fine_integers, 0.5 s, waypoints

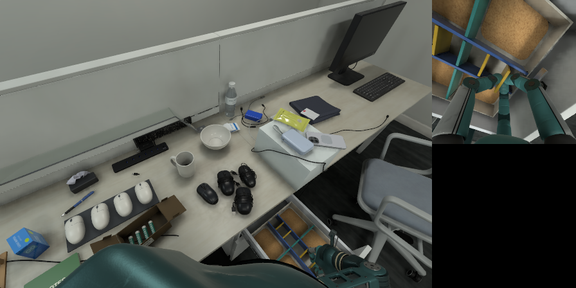R 439 -168 611, 3 3 -100, -23 -97 -3, 1, tips 0 -12 152, 6 4 152, -6 3 152. Base. Head 41 49. Camera 89 51 1471, 49 43 -76, 66 -75 0
43889,-16759,61126,-30886,3665,-386,85,0,-1228,15220,625,361,15161,-579,334,15198,0,0,0,7178,8582

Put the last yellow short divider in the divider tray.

43892,-16767,60370,-30891,3664,-394,0,0,-150,14698,-646,-365,14382,698,-395,14382,-2,0,-6,7170,8585
